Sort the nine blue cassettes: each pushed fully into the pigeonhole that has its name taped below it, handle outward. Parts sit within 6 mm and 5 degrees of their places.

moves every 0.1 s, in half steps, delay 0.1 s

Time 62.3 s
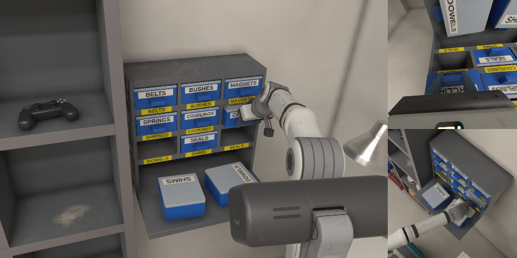C531 R550659522480577561405500469043e563607394

R495498518
R499500506
hold
hold
hold
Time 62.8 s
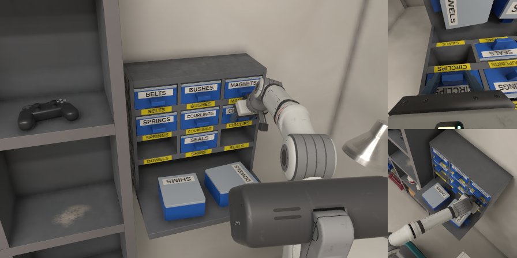C531 R549659526480577561405500469062e563608397

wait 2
R504500488
R510500472
R513500448
R508508432
R482524437
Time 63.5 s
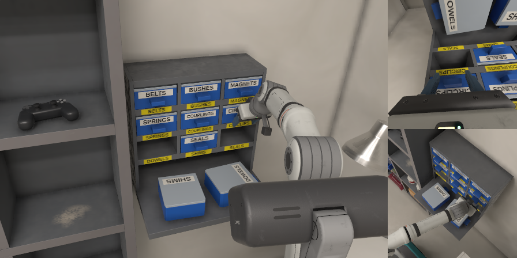C531 R551659518480576561405500469062e564606391

R452538453
R430550467
R421554468
R418556470
R416556472
